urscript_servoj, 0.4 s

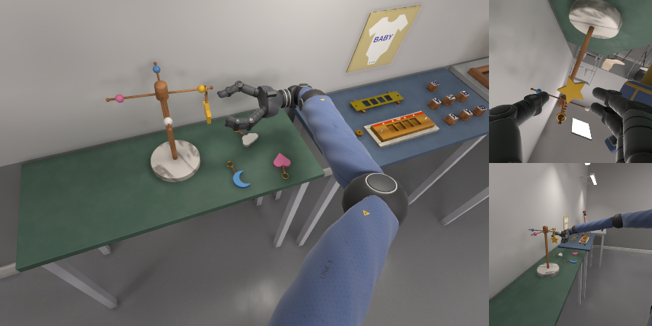R joints 82 30 -100 52 -9 98 -43, 918 -111 219, -49 87 1, -83 -47 -29, 76, tips 0 -50 177, 15 49 178, -15 49 178. Torso joints 653. Base. Camera 247 -264 862, 59 7 -80, 21 -98 6
servoj([1.4225, 0.5247, -1.7453, 0.8993, -0.1638, 1.7044, -0.7423])
rq_move(127)
set_thumb([0.000, -0.050, 0.177])
set_index([0.015, 0.049, 0.178])
set_middle([-0.015, 0.049, 0.178])
set_torso([0.653])
set_base([0.000, 0.000, 0.0000])

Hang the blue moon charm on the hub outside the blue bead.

servoj([1.4230, 0.5251, -1.7456, 0.8959, -0.1629, 1.7087, -0.7414])
rq_move(126)
set_index([0.015, 0.050, 0.178])
set_base([0.000, 0.000, 0.0003])
